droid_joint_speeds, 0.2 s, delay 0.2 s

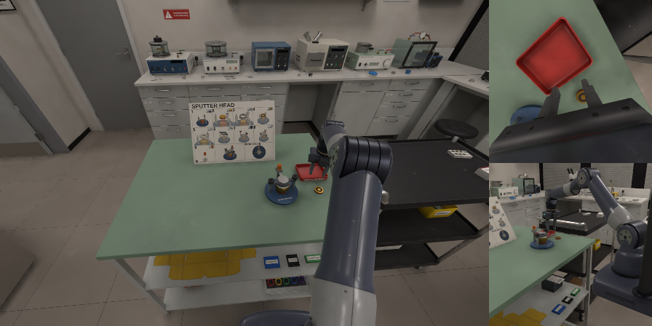R joints 13 57 47 0 73 1, 665 -140 61, 6 -2 -100, -23 -97 0, 44. Torso joints 474. Base. Head 3 40. Camera 27 157 649, 76 3 -65, 4 -100 0

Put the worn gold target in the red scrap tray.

[0.02, -0.03, 0.23, -0.01, -0.19, 0.00, 0.53, 0.000, 0.000, 0.000, 0.00, 0.00, 0.00]
